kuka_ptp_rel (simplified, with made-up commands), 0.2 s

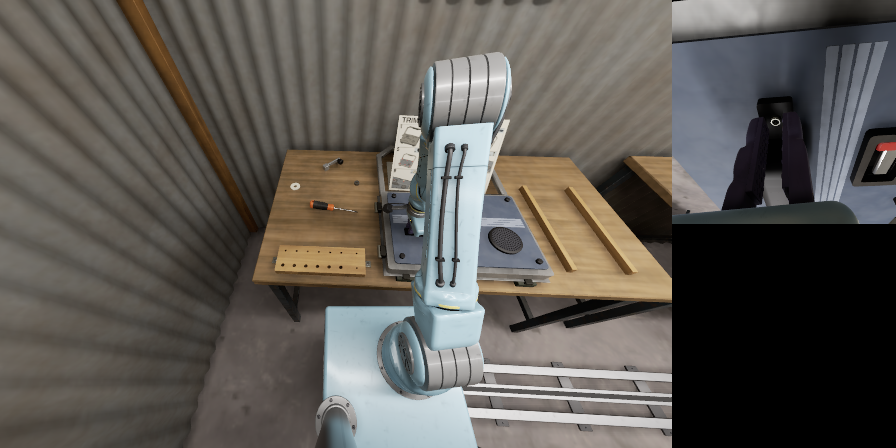R joints -6 36 -21 128 28 25 36, 449 -70 101, 0 0 -100, 100 9 0, 13. Torso joints 564. Base. Head 0 55. Camera 12 185 741, 57 0 -82, 0 -100 0

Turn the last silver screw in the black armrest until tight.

PTP_REL {A1 4.81, A2 -0.94, A3 6.46, A4 0.28, A5 -8.99, A6 -2.29, A7 -15.78}
